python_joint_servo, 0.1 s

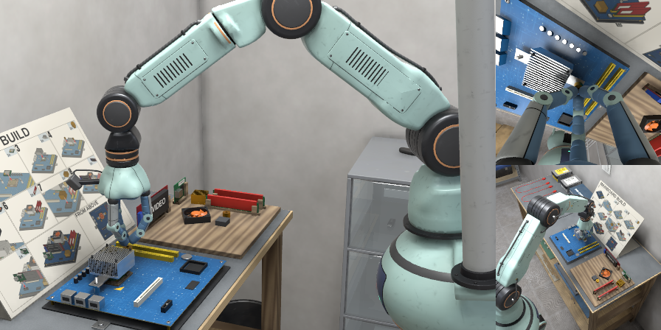R joints -19 38 81 -3 53 116, 540 190 79, 1 0 -100, -9 -100 0, 3, tips 0 -9 147, 8 5 146, -8 5 147. Torso joints 283. Base. Camera 3 1193 605, 27 -91 -32, -96 -28 0
arm.servo_j([-0.333, 0.668, 1.419, -0.055, 0.926, 2.026])
arm.gripper.move(0.003)
arm.move_thumb(0.000, -0.009, 0.147)
arm.move_index(0.008, 0.005, 0.146)
arm.move_middle(-0.008, 0.005, 0.147)
torso.move(0.283)
base.move(0.000, 0.000, 0.000)

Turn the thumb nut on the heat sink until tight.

arm.servo_j([-0.335, 0.670, 1.413, -0.059, 0.934, 1.549])
arm.move_thumb(0.000, -0.009, 0.146)
arm.move_index(0.009, 0.005, 0.147)
